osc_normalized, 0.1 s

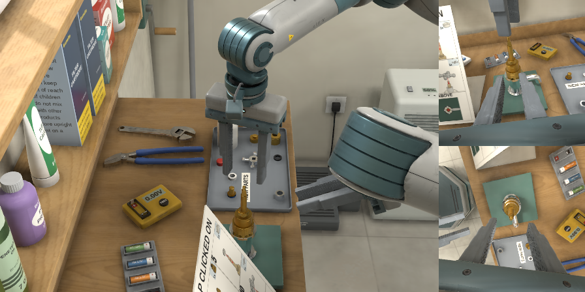R 677 53 1070, 0 0 -100, 98 -20 0, 54. L 565 45 1010, 90 14 -42, 16 -99 0, 26. Base. Camera 554 853 1775, 16 -76 -62, -98 -20 -1

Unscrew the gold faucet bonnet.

[-0.002, -0.001, -0.003, -0.002, 0.003, 0.001, 0.15, 0.000, 0.000, 0.000, 0.000, 0.000, 0.000, 0.59, 0.000, 0.000, 0.000]
